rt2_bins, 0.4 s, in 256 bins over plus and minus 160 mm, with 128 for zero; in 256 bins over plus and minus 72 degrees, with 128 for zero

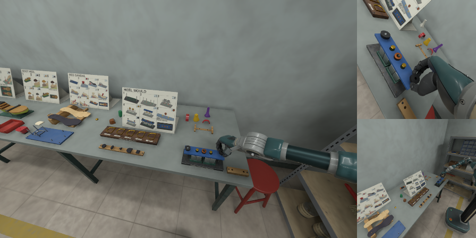R 484 -268 115, 1 2 -100, 97 25 2, 24, tips 15 26 124, 24 64 125, 6 65 125, -10 43 56, -22 42 51. Base. Camera 137 -11 667, 75 -5 -66, -7 -100 0

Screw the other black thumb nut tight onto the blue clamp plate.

0 128 129 121 126 129 128 232 128 128 128 128 128 128 128 128 128 128 128 128 128 128 128 128 128 128
